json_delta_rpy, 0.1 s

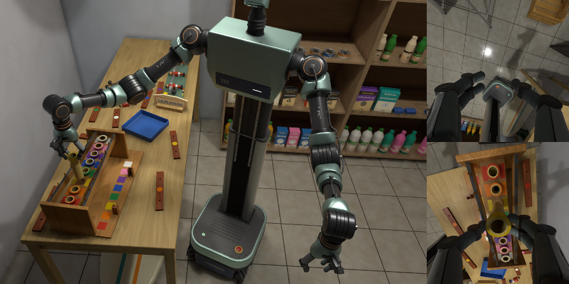R 569 -515 316, 0 0 -100, 23 -97 0, 33, tips 0 -26 145, 12 24 147, -12 25 147. L 591 454 290, 0 1 -100, 58 -82 -1, 45, tips 0 31 145, 12 -30 146, -12 -31 147. Base. Camera 1204 323 1260, -69 -27 -67, -41 91 5

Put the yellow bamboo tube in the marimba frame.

{"right": {"position": {"x": 0.5, "y": 0.0, "z": -5.2}, "rotation": {"roll": 0.1, "pitch": 0.3, "yaw": 0.2}, "grip": 0.15}, "left": {"position": {"x": -0.6, "y": -0.2, "z": 0.4}, "grip": 0.36}}
